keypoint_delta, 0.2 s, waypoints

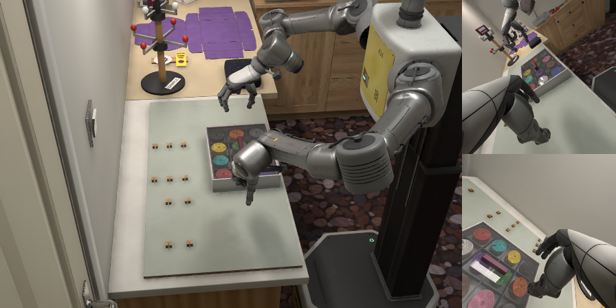R 28 1029 1555, -5 100 5, -99 -4 -13, 61, tips 12 12 134, 25 89 135, 6 89 135, -11 44 71. L 52 1089 1199, 0 100 0, 18 0 -98, 39, tips 12 -13 134, 16 -89 135, 7 -47 80, -11 -43 71. Base. Camera 1217, 0 62 78, 100 0 0

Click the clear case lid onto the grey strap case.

R498495511504500502495499501t500499500i500500500m500500500r500500500 L500500500500501495499501504t500500500i500500500m500499499r500500499 B500500500
